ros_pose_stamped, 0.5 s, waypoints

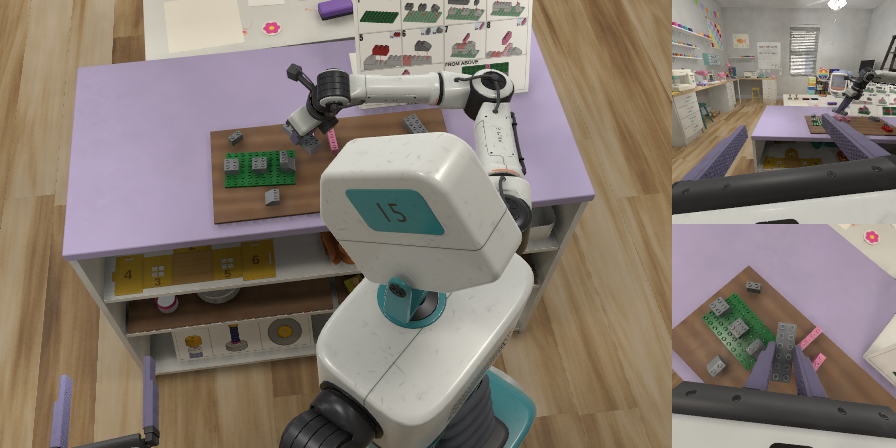R 574 -311 892, 42 -6 -91, -14 -99 0, 31. L 395 355 1065, 74 -67 -10, -65 -74 16, 128. Base. Camera -164 439 2182, 35 -40 -85, -77 -64 -1
right_pose: {position: {x: 0.5737, y: -0.3113, z: 0.8917}, orientation: {x: 0.974, y: -0.066, z: 0.216, w: 0.016}}
right_gripper: {position: 0.0306}
left_pose: {position: {x: 0.3950, y: 0.3548, z: 1.0649}, orientation: {x: 0.710, y: -0.209, z: 0.606, w: 0.292}}
left_gripper: {position: 0.1280}
base: {forward: 0.0000, left: 0.0000, turn_left: 0.000}

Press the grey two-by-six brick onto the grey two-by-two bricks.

right_pose: {position: {x: 0.6243, y: -0.2363, z: 0.8915}, orientation: {x: 0.951, y: 0.220, z: 0.211, w: -0.047}}
right_gripper: {position: 0.0000}
left_pose: {position: {x: 0.3951, y: 0.3548, z: 1.0649}, orientation: {x: 0.710, y: -0.209, z: 0.606, w: 0.292}}
